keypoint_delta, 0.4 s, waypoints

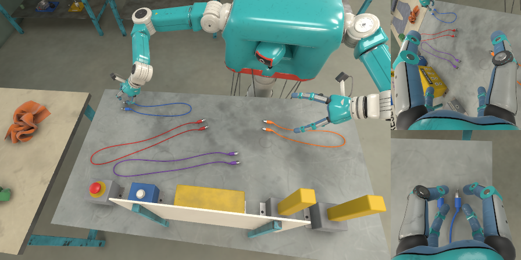R -391 801 636, -62 78 4, 61 45 66, 36, tips 0 -24 123, 25 0 123, 0 25 123, -25 0 123. L 295 585 375, -73 59 34, 44 3 90, 126, tips 0 73 123, 73 0 123, 0 -73 123, -73 0 123. Base. Camera 860, -6 87 48, 100 7 0

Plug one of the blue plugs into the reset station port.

R502543505503502502497498496t500500500i500500499m500500499r500500499 L500500501 B500500500
